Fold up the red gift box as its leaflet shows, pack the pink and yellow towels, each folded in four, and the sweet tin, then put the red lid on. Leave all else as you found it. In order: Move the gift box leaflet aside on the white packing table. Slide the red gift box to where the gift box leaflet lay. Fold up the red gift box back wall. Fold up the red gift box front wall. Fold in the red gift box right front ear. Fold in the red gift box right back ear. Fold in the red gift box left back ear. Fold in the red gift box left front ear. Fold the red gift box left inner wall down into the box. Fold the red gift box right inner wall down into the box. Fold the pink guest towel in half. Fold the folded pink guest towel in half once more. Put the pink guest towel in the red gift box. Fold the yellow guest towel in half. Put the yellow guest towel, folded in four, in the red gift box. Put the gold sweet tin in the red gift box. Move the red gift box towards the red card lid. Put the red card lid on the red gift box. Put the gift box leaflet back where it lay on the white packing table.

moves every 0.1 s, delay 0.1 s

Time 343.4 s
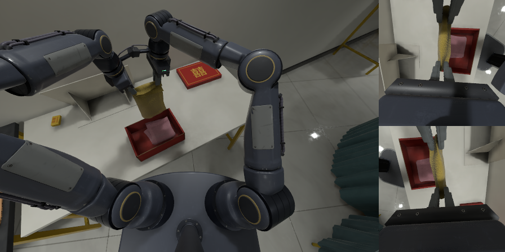C560 R463615370477597503453486587011e543563324 L441615357510597521547514413009e424533271 E500560

R501529496 L500529496501500500500
R496534507502500501500 L494534506502500501500
R493532512503500501500 L492532511503500501500
R494523509504500502500 L494523508503500502500
R498515503 L498515502503500502500
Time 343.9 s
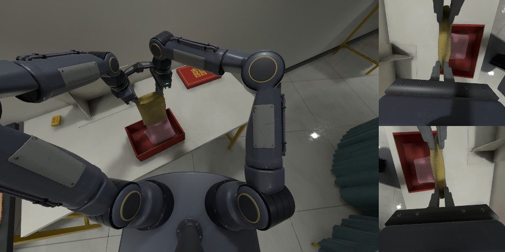C560 R463629369476597505453484587011e545566327 L441629357509597523547516413008e424534275 E500560

R505509493503500501500 L504509493503500502500
R509509485503500501500 L508510485503500501500
R513509480 L512509480503500501500
R514512477502501502500 L514511476503500501500
R515516475502501502500e520493495 L515516475502500502500
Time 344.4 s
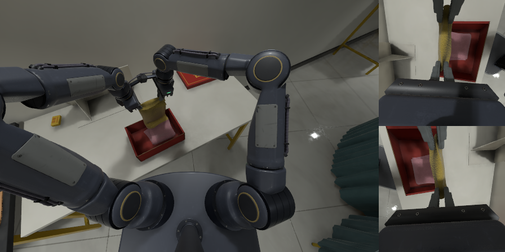C560 R465636366474596509453479586011e549564326 L442636353507596528547521414008e425533275 E500560

R516521473502500501500 L515521473502500501500
R516525473 L516525473
R516528472499500499500 L516528471499500499500
R516529472497500498500 L516529472497500499500
R515530474496500498500 L515530474496501498500
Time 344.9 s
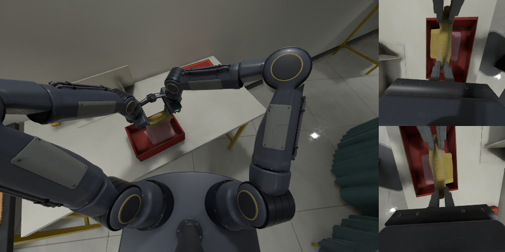C560 R472647353473596511454477586011e557561323 L450648340506595529547523415008e427533275 E500560

R514530476495500497500 L514530476495501497500
R513528477494500497500 L512528477494500497500
R512524479493500496500 L511524479493500497500
R511519482493500497500 L510519481493500497500
R509513485494500497500 L508513485494500497500
